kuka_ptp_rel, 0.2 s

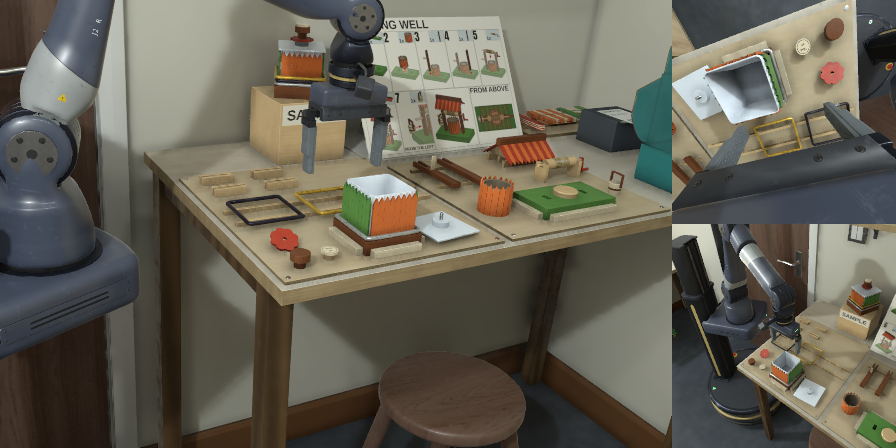R joints 39 28 83 0 70 -106, 407 -279 119, 0 1 -100, -92 39 1, 110. Torso joints 444. Base. Camera -542 -953 507, 75 53 -39, 60 -79 7

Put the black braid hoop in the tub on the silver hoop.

PTP_REL {A1 -3.48, A2 -3.83, A3 9.03, A4 -0.08, A5 -5.34, A6 3.52}
